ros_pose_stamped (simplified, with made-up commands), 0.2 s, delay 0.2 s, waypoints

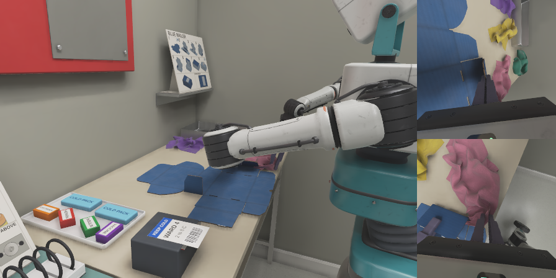R 394 -283 22, 23 -2 -97, -91 -36 -21, 12. L 514 -197 41, 17 -77 -62, 14 -60 79, 2. Base. Camera 74 784 429, 50 -83 -27, -85 -52 3
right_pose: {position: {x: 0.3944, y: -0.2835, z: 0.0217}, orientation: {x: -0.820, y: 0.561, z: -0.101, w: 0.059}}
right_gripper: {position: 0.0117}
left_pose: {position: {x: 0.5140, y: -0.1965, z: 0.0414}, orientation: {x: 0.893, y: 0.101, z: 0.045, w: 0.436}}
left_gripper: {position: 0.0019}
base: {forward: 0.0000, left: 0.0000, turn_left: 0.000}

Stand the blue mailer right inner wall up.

right_pose: {position: {x: 0.3935, y: -0.2844, z: 0.0207}, orientation: {x: -0.821, y: 0.560, z: -0.100, w: 0.058}}
right_gripper: {position: 0.0055}
left_pose: {position: {x: 0.5335, y: -0.1943, z: 0.0382}, orientation: {x: 0.877, y: 0.101, z: 0.053, w: 0.467}}
left_gripper: {position: 0.0004}
base: {forward: 0.0003, left: 0.0000, turn_left: 0.000}
